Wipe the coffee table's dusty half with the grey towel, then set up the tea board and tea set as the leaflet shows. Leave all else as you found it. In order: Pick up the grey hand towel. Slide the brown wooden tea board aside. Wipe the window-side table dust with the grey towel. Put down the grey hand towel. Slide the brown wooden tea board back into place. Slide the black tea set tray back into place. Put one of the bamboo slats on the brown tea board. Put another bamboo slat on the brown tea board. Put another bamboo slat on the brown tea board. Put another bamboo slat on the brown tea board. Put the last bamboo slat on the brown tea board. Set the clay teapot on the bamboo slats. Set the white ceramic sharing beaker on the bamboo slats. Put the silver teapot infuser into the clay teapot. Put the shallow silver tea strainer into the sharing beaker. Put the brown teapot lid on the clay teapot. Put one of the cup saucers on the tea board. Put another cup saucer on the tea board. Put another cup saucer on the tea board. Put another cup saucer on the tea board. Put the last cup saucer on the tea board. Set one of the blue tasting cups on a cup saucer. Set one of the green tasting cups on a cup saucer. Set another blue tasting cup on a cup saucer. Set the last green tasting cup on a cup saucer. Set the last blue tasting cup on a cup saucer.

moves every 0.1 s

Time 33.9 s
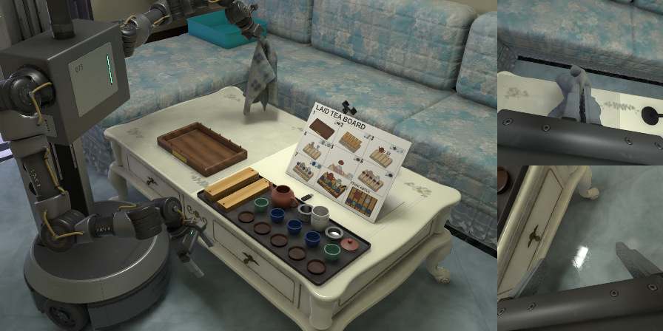C533 R468761513549587498480509402110e373722501 L516676765554572544563500423004e420633748

hold
hold
hold
hold
hold
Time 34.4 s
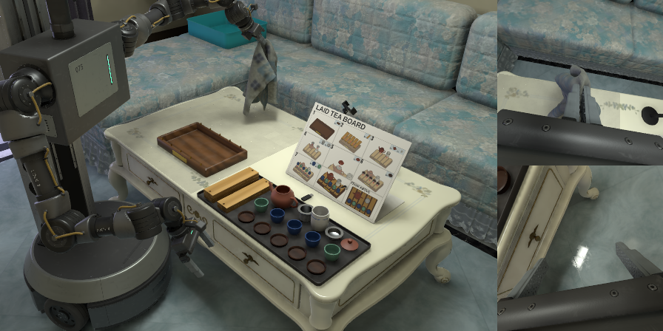C533 R468761513549587498480509402110e373722501 L516676765554572544563500423004e420633748

hold
hold
hold
hold
hold
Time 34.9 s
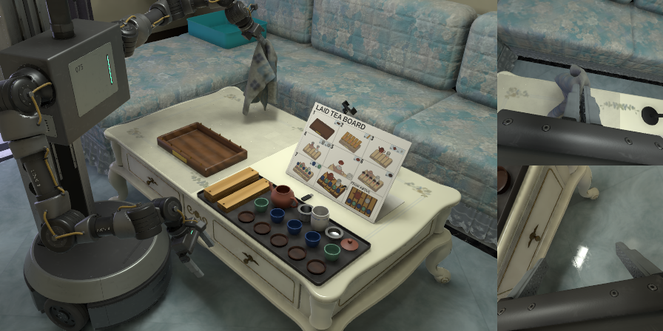C533 R468761513549587498480509402110e373722501 L516676765554572544563500423004e420633748

hold
hold
hold
R500501500 L500501500
R500505500e500505500 L500505500e500507500
R500511500e500511500 L500511500e500513500
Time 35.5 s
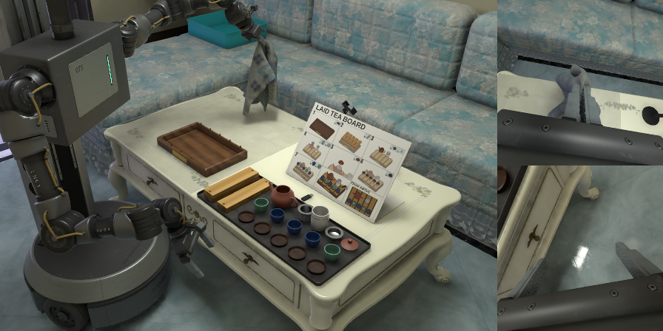C533 R468762513549587498480509402110e372722501 L516678765554572544563500423004e420634748

R500517500e500518501 L500516500e500519500
R500522500e499521499 L500522500e500521500
R500527500e497523498 L500526500e500523500
R500528499e497523497 L500527499e499523500
R499526500e498523499 L500525499e500523500
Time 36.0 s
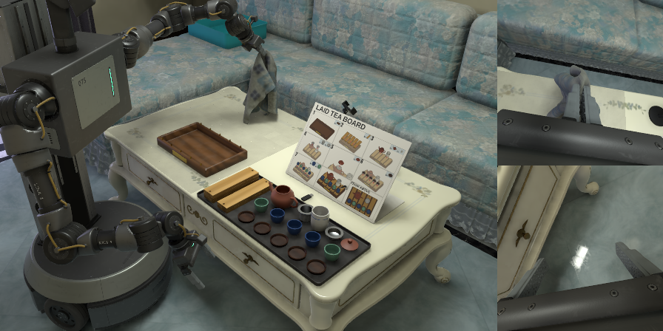C533 R468773513549587498480509402110e372732501 L516688765554572544563500423004e420644748

R499523500e499523500 L500522500e500522500
R500522500e500523500 L499521501e499522500
R501522500e501523500 L499522501e499523500
R500522500e500522500 L499523500e500523500
R500522500e500522500 L500522500e501523500
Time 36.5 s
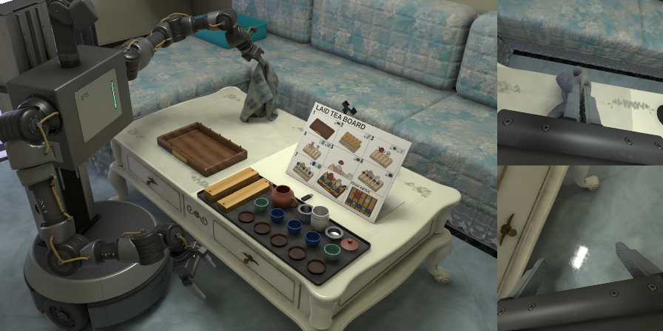C533 R468786513549587498480509402110e372744500 L516701765554572544563500423004e419656748

R499522500e499522500 L501521499e501523500
R500520500e501522500 L500520500e500522500
R500522500e500522500 L499522500e500522500
R501522500e500522500 L499522501e500522500
R500522500e500522500 L500520500e500522500
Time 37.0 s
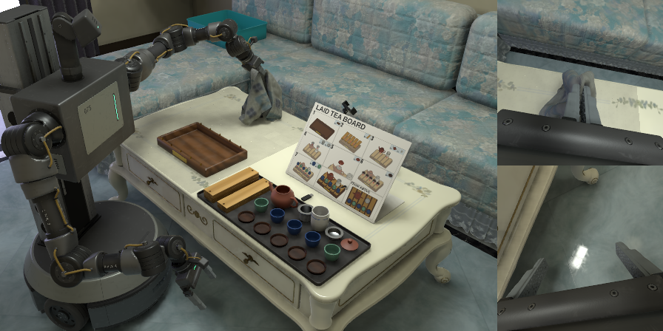C533 R468797513549587498480509402110e372755500 L516712765554572544563500423004e419667748

R500521500e500522500 L500521500e500522500
R500521500e500522500 L500521500e500522500
R500521500e500522500 L500521500e500522500
R500520500e501522501 L499520500e501522500
R500516500e503522502 L500516500e501522500
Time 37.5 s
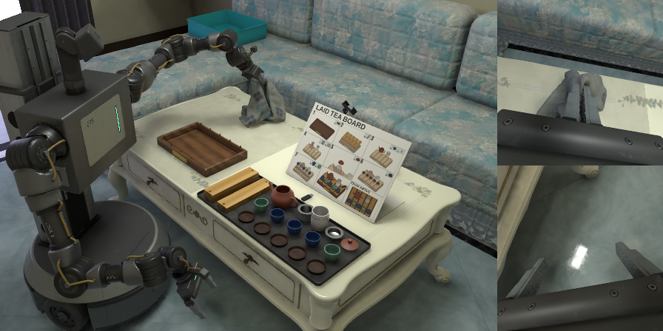C533 R468807513549587498480509402110e372766501 L516723765554572544563500423004e419678748

R500511500e503517503 L500510500e502517499
hold
hold
hold
hold
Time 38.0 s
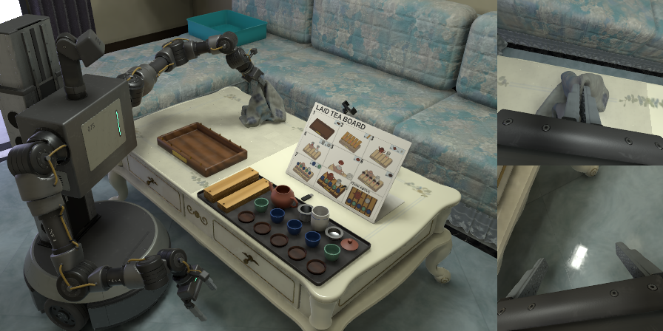C533 R468809513549587498480509402110e373770501 L516725765554572544563500423004e420682748

L500501500
hold
L500500499
hold
L500500500
hold
Le500503501
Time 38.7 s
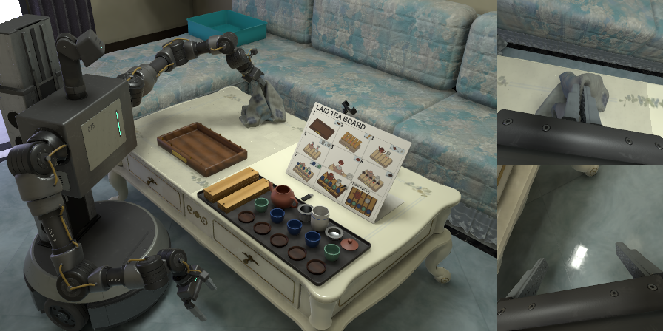C533 R468809513549587498480509402110e372770501 L516725765554572544563500423004e420682748

L500500500
L500499500e501506500
Re499499499 L500500500e502505500
Le501505500
hold
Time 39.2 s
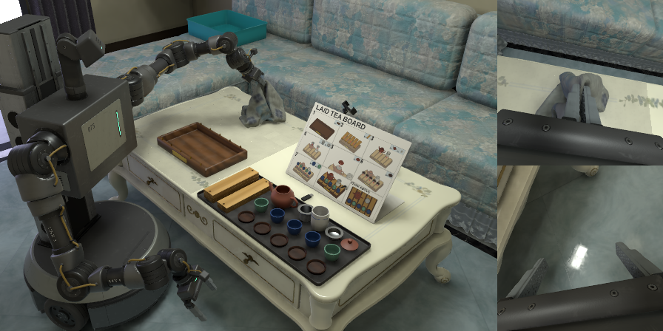C533 R468809513550587498480509402110e373770501 L516724765554572544563499423004e420684748

R499501500
hold
Re500499500 Le501505500
hold
L501500499499500501500
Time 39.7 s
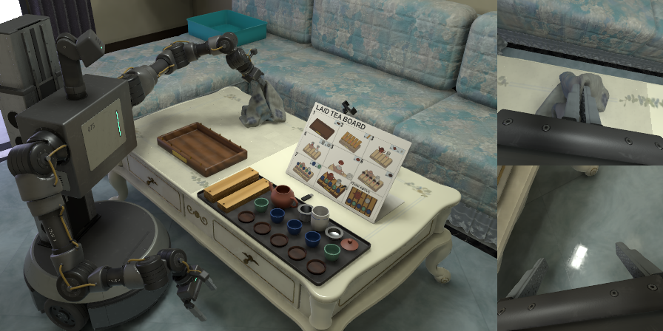C533 R468809513549587498480509402110e372770501 L516725765554572544563500423004e420686748

L501503498496500506500
L501505496492500510500
L501506495491500512500
Re500500500 L500506495491500512500e523484489
L504507493492500511500e522479487
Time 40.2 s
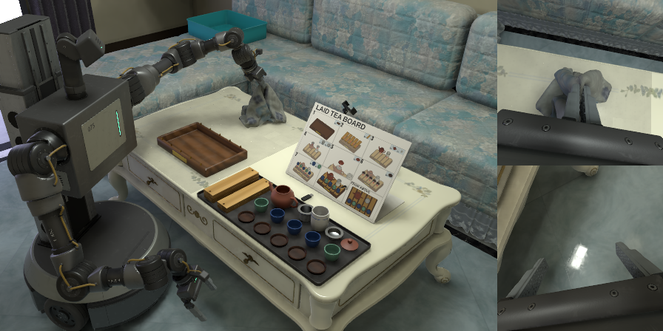C533 R468809513549587498480509402110e372770501 L516728763543584535563500422004e429682744

L514512487494502508500e523478485
L526521480496505506500
L534529475498507502500
R501499500 L539532471500508500500
L540533470501508498500
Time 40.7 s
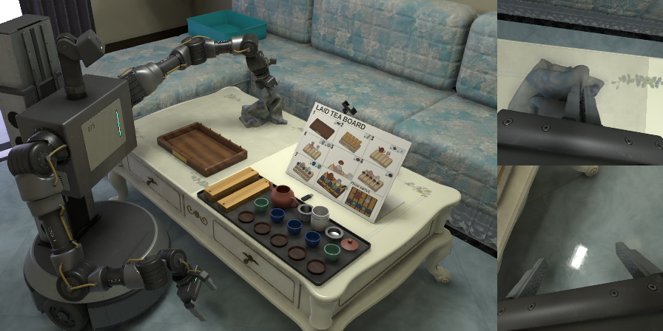C533 R468809513549587498480509402110e372770501 L529738753538589526556500417004e443675735

L542532469501508497500
L543531470502508496500
L544529469502508495500
L545528469503508494500
L546528469503508492500
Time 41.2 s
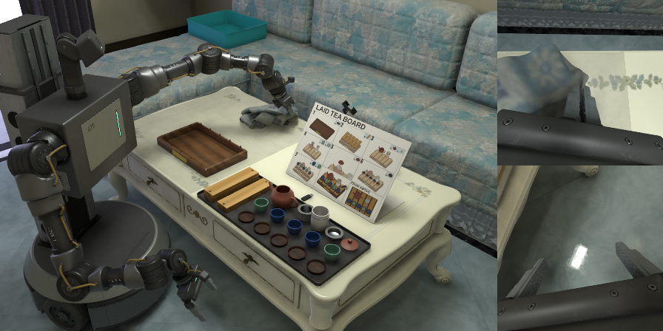C533 R468809513549587498480509402110e373770501 L551753738546585523545500411004e459680721

L546528471504508490500
L548526473505507487500
L551522476506506485500
L550516481506505484500
L539510489505505486500
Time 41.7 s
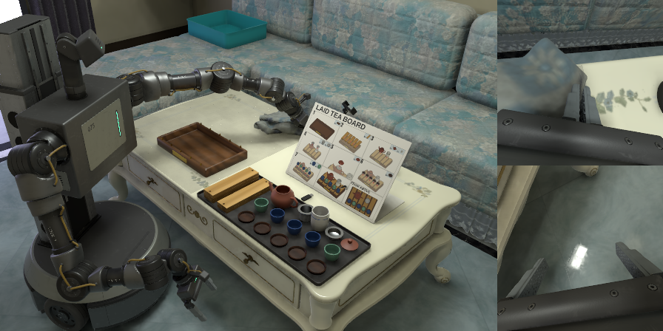C533 R468809513549587498480509402110e373770501 L576764726565572524535500406004e471694702

L527506496504503489500
L521508501502501491500
L518507498502501493500
hold
R500500500
